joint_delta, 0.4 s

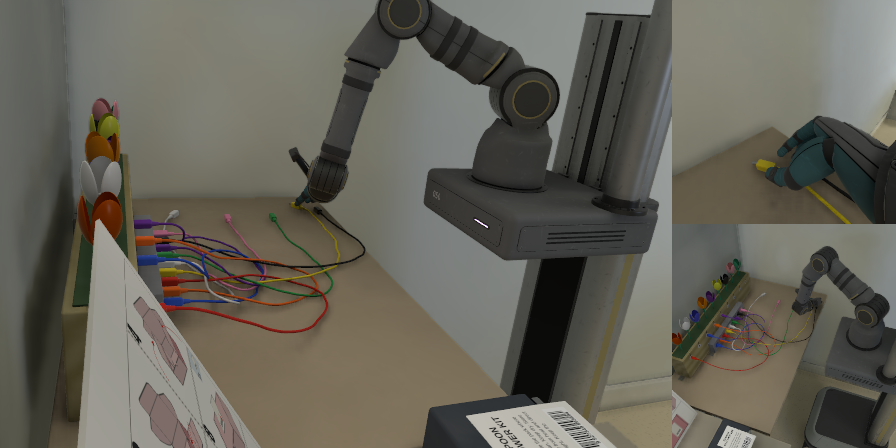R joints 20 56 2 112 93 -61 48, 361 -289 23, 38 -66 -65, -87 -50 1, 10, tips 13 24 104, 13 55 105, 6 37 62. Torso joints 588. Base. Camera 740 908 413, -34 -88 -33, -94 33 10

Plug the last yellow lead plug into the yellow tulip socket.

R505529495468493508502499t500501500i500498500m500500500
